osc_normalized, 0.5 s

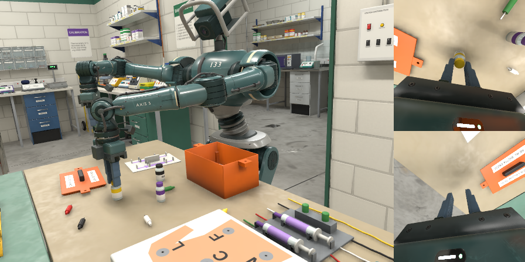R 479 -283 167, -1 0 -100, 65 76 -1, 30. L 611 92 59, 0 0 -100, 2 100 0, 25. Base. Camera 971 850 383, -66 -71 -24, -72 69 -7

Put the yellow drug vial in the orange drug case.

[0.000, 0.000, 0.000, 0.000, 0.000, 0.000, 0.46, -0.024, 0.018, 0.143, 0.000, 0.000, 0.000, 0.77, 0.000, 0.000, 0.000]
